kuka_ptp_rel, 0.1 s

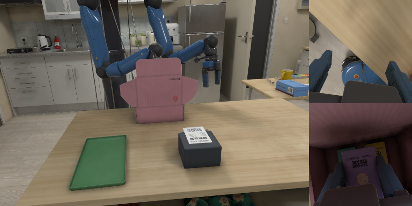R joints -31 1 115 -27 -103 59, 460 -101 919, 38 -29 -88, -60 -80 1, 54. L joints 3 15 102 4 -110 -2, 538 225 919, 13 -5 -99, -1 -100 5, 94. Torso joints 706. Base. Camera 1206 -751 1247, -72 60 -35, 65 76 -4

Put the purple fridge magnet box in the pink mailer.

R: PTP_REL {A1 0.13, A2 -0.16, A3 -0.69, A4 0.12, A5 0.81, A6 0.29}
R: GRIP(43.9)
